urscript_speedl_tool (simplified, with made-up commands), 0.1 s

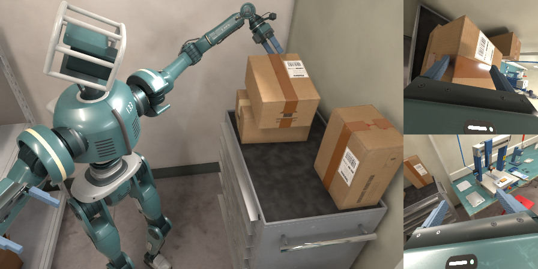R -365 582 381, 90 34 -28, -28 -4 -96, 110. L 311 590 1215, 58 68 -45, 6 -59 -81, 93. Camera 938, -1 65 76, 100 1 0

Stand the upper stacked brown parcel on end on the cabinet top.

right: speedl(in_tool([0.000, 0.000, 0.000, 0.00, 0.00, 0.00]), a=5)
right: rq_move(0)
left: speedl(in_tool([-0.038, 0.130, 0.059, 0.28, -0.03, 0.20]), a=5)
left: rq_move(42)
